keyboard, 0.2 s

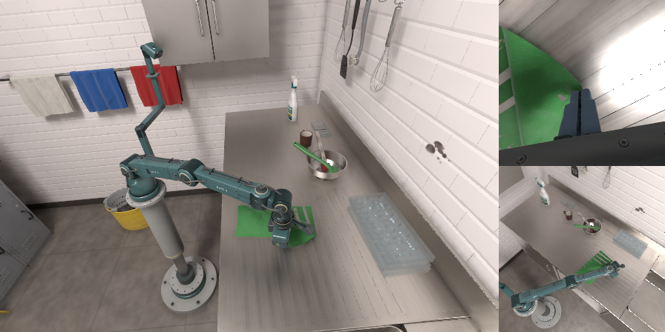R 68 712 462, 5 100 3, -29 4 -96, 2. Camera 1647, -4 62 78, 100 7 0

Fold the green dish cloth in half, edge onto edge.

> d5 r8 w7 e1 l1
